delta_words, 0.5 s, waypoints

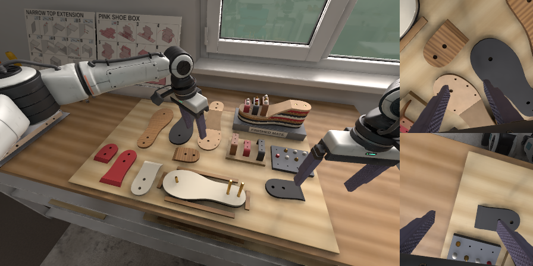R 327 402 223, 0 100 0, -99 0 12, 119. L -14 417 442, 15 98 12, -67 2 74, 65. Base. Camera 481, 0 70 71, 100 0 0

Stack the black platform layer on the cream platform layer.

R right 0 L left 35 up 6 away 131 tipaway 4 ccw 34 tipright 1 open 3
